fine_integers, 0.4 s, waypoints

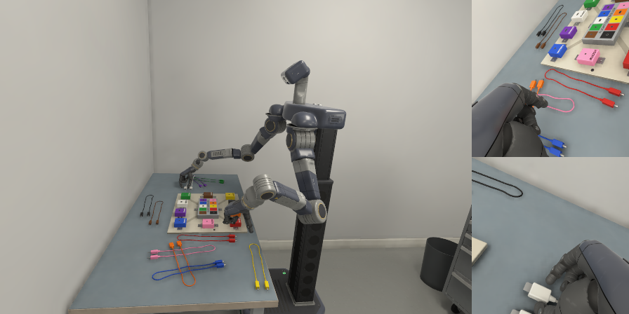R 615 -374 815, 2 27 -96, 100 -7 0, 14, tips 16 27 124, 15 68 125, 6 43 75, -10 40 67, -21 39 60. L 355 374 964, -8 -11 -99, -82 57 0, 71, tips 15 12 123, 15 -104 124, 6 -44 74, -10 -40 66, -22 -39 60. Base. Camera 481 1235 1485, -12 -96 -27, -99 11 5
61456,-37373,81481,-21476,-20078,-2978,1395,1598,2659,12443,1515,6759,12531,634,4349,7459,-1001,4003,6657,-2094,3872,6002,35529,37362,96449,13912,-26759,980,7089,1516,1229,12299,1528,-10368,12440,604,-4353,7431,-995,-4006,6635,-2152,-3883,6018,0,0,0

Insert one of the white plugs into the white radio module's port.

61437,-37335,81090,-21467,-20073,-2970,1134,1493,2989,12435,1515,6356,12530,597,4359,7423,-1006,4007,6658,-2061,3873,6013,35629,37308,96432,13904,-26751,963,7103,1509,1204,12307,1602,-10568,12419,603,-4351,7420,-1003,-4018,6640,-2140,-3896,6036,3,1,1
